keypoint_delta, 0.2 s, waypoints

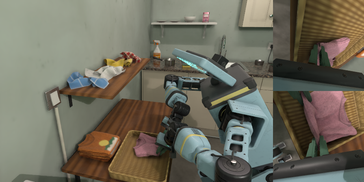R 146 657 899, -47 87 -13, -85 -40 35, 9. L 113 656 792, -34 87 36, -91 -40 12, 7. Base. Camera 1491, 0 37 93, 100 1 0

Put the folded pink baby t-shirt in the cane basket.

R502504499497499502504503499 L501504499504502500496498501 B500500500
